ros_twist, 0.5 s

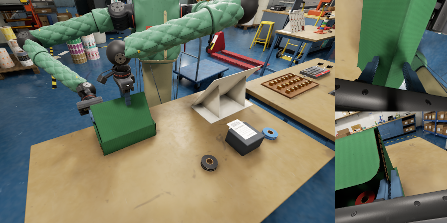R 754 -317 127, 91 37 -20, 37 -93 -3, 2. L 702 -183 201, -10 -5 -99, -89 -43 11, 51. Base. Camera 1326 -65 611, -78 9 -62, 10 99 1

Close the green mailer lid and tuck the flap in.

right_twist: {linear: {x: -0.001, y: 0.000, z: 0.001}, angular: {x: 0.00, y: 0.00, z: 0.00}}
right_gripper: {position: 0.000}
left_twist: {linear: {x: 0.009, y: 0.006, z: -0.011}, angular: {x: 0.11, y: -0.23, z: 0.00}}
left_gripper: {position: 0.035}
cmd_vel: {linear: {x: 0.000, y: 0.000}, angular: {z: 0.000}}
